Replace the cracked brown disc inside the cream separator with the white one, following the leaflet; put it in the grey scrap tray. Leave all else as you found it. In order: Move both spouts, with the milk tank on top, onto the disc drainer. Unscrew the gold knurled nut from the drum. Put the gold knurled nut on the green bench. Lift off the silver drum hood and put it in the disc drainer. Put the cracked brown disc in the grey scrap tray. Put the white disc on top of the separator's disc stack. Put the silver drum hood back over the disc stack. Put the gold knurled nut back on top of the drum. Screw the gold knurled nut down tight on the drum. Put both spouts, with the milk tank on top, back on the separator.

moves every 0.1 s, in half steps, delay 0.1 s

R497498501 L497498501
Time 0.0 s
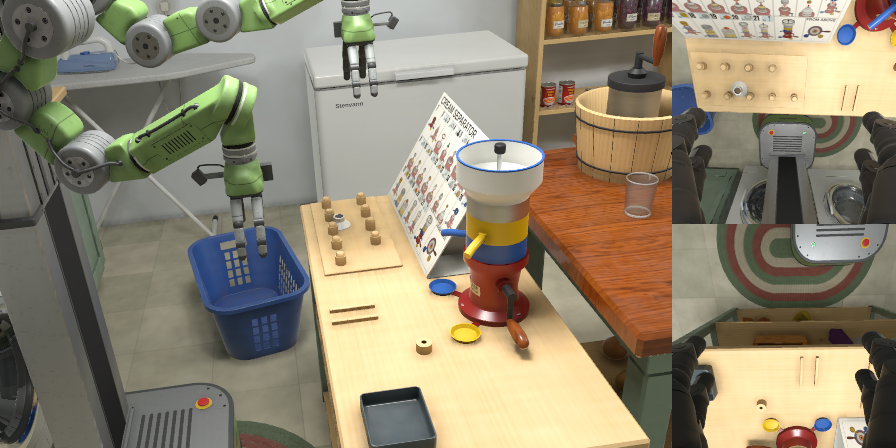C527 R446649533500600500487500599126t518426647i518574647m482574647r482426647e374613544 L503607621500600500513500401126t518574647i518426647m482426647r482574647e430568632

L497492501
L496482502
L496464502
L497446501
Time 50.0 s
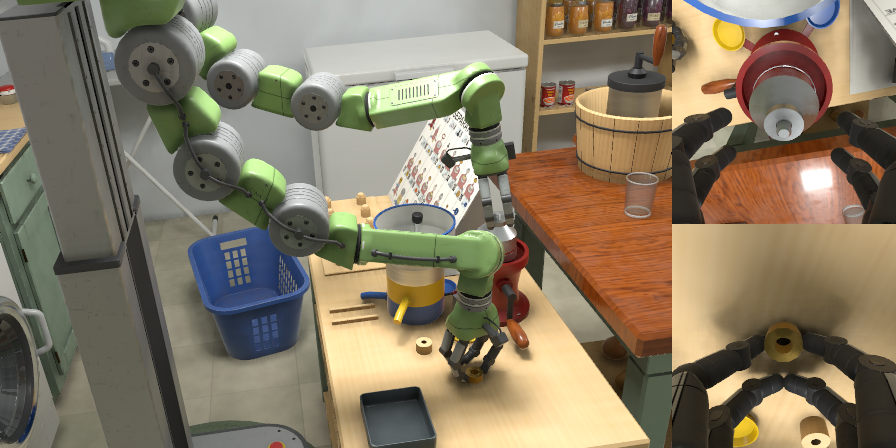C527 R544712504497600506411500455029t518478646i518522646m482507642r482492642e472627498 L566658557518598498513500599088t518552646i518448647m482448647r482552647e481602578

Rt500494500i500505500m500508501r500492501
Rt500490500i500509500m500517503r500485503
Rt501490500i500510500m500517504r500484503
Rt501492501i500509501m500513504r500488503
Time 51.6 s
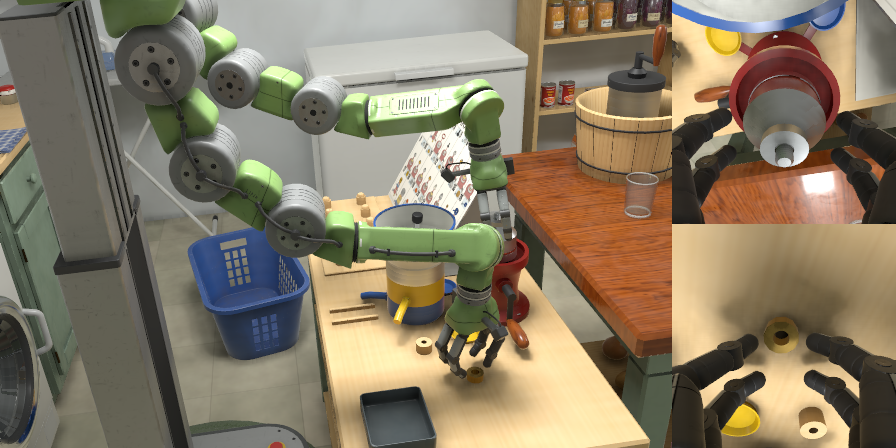C527 R544707504497600506410500456042t519470646i518529646m482528646r482473646e470627498 L566667557517599498514500599086t518551646i518449647m482449647r482551647e480605578

R512420500503538499500t500501500i500499500 L497526501t500499500i500505500m500505500r500494500
R518416502503548499500 L496516502t500487499i500521497m500521497r500478497
R526414504504564500500 L496508502t500472494i500541488m500541488r500459488
R530414505504576500500 Lt500464490i500550482m500550482r500449482
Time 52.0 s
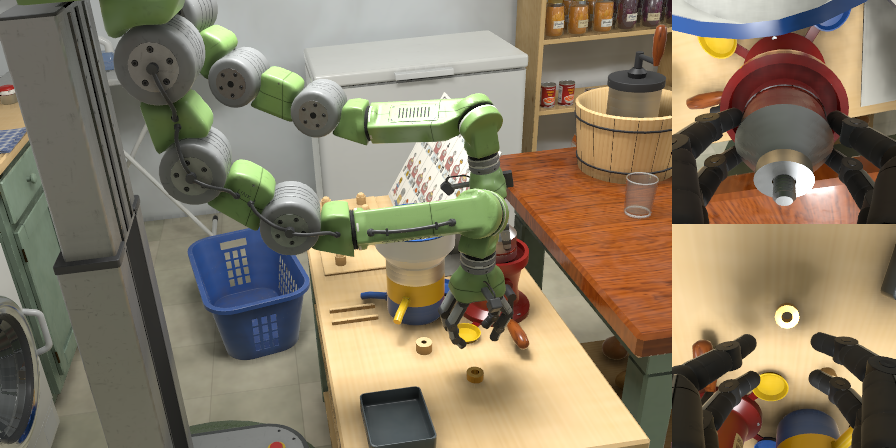C527 R547690504501600508401502485045t519470646i518530647m482530646r482470646e469625498 L566672557517598498514500599068t518542646i518459647m482459647r482542647e480606578

R533416504506582499500 Lt500471493i500542487m500542487r500457487
R530418505506584499500 Lt500478496i500534492m500534492r500465492
R528418504506586499500 Lt500484498i500526495m500526495r500473495
R529418507506584499500 L494498501t500488499i500521497m500521497r500478497
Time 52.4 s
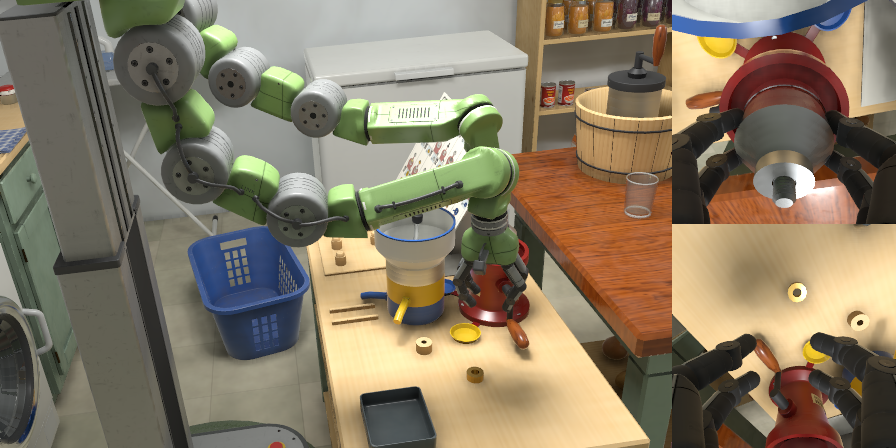C527 R554672505508599510411503545044t519470646i518530647m482530646r482470646e472621498 L566673557517598498514500599065t519540646i518460646m482460646r482541646e480606578

R529422507506582499500 L496488502t499490499i500517498m500517498r500482498
R523434505506568499500 L497466501t499491499i500515498m500515498r500483498
R514452504503548499500 L497440501
R506472502502526501500 L496428502t500489499i500517498m500517498r500481497
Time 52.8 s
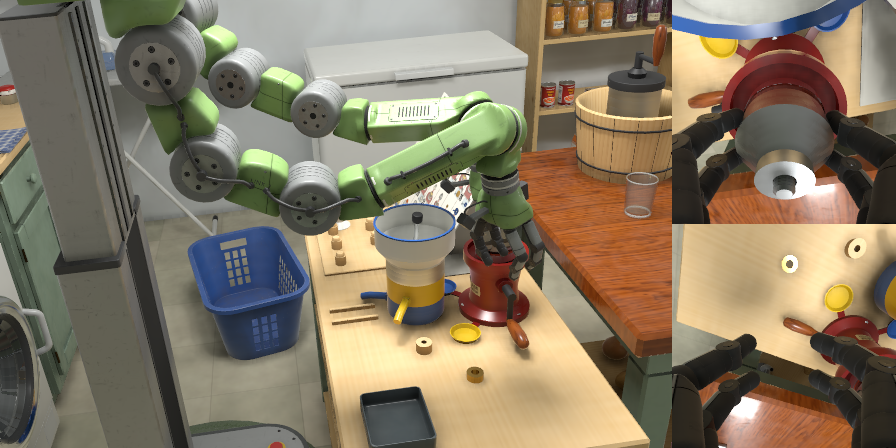C527 R561654506515599507455500589044t519470646i518530647m482530646r482470646e478616499 L566668557517598498514500599066t519541646i518459646m482459647r482542647e480605578

R501488503502510501500 L497420501i500518497m500518497r500480497
L497432501t500488498m500519497
R497498501 L499452502
L499472502
